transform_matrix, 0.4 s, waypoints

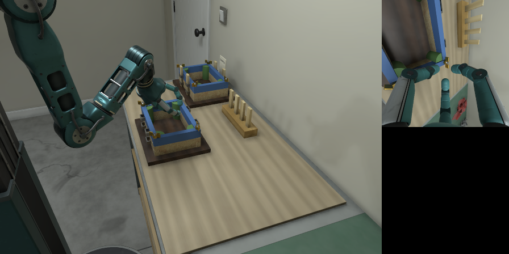R 423 140 203, 66 0 -75, 60 -60 53, 29, tips 0 -23 153, 20 11 153, -20 11 153. Base. Camera 202 -697 709, 26 79 -56, 95 -32 -2
matrix: 0.449 0.598 0.664 0.423 0.799 -0.601 0.000 0.140 0.399 0.531 -0.748 0.203; gripper: 0.029; thumb: 0.000 -0.023 0.153; index: 0.020 0.011 0.153; middle: -0.020 0.011 0.153
base: 0.000 0.000 0.000

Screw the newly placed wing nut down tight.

matrix: 0.779 0.421 0.465 0.398 0.512 -0.855 -0.084 0.125 0.362 0.303 -0.882 0.185; gripper: 0.030; middle: -0.021 0.012 0.152
